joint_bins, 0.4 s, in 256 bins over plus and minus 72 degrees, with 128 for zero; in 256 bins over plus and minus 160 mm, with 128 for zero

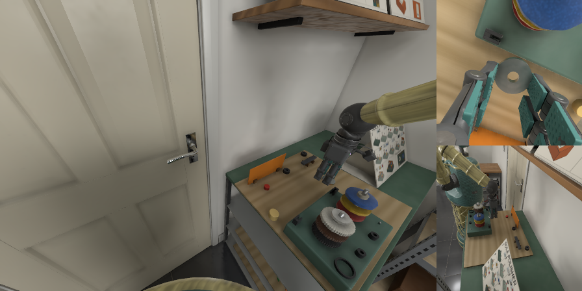R joints 149 14 28 109 -33 -52 150, 677 -83 162, 1 0 -100, -94 34 -1, 38. Torso joints 494. Camera 125 47 561, 70 45 -56, 54 -84 0

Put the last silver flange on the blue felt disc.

138 135 126 130 129 119 124 64 128
